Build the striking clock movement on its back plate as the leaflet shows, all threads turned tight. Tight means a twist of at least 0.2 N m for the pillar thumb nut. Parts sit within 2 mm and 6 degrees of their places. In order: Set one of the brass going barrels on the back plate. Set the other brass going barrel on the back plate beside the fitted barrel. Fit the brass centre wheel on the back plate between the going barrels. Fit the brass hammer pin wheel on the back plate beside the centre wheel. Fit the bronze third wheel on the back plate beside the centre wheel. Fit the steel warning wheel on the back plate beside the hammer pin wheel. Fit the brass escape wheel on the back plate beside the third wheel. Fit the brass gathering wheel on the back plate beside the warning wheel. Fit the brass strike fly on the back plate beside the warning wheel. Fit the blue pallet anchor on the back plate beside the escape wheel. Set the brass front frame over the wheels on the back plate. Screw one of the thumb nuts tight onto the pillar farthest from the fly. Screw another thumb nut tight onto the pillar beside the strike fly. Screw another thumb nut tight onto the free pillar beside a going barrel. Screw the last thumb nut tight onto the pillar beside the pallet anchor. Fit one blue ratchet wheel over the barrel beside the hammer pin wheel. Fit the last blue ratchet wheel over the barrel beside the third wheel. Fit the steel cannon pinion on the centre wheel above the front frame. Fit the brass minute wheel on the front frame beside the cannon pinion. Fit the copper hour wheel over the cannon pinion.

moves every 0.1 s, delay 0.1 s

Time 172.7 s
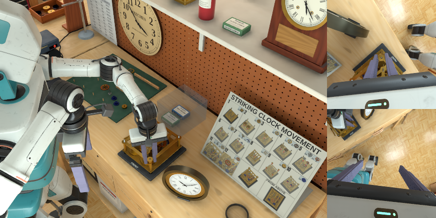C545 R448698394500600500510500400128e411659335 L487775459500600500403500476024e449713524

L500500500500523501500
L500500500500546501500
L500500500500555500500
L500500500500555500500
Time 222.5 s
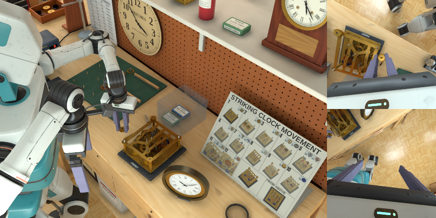C545 R448698394500600500510500400128e410660336 L459767489500600501403500522024e434708561

L502511489499498500500
L501508497
hold
hold
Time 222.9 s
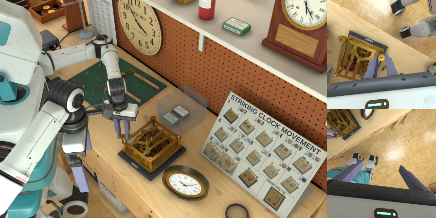C545 R448698394500600500510500400128e410660336 L460770484500600500402500520024e438710556

hold
L500501500
hold
L500502500
L500504500
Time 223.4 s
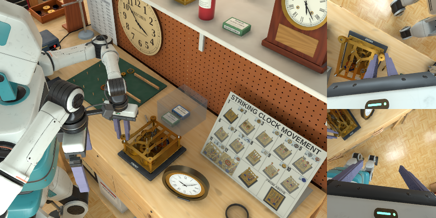C545 R448698394500600500510500400128e410660336 L460770484500600500402500520024e438710556

L500505500
L500505500
L500505500
L500506500
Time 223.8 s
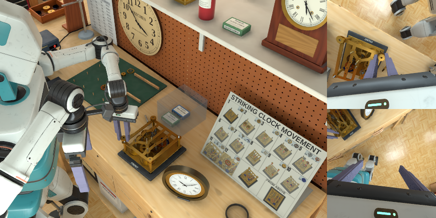C545 R448698394500600500510500400128e410660336 L460773484500600500402500520024e438711556

L500506500
hold
hold
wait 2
L500501500501503500500
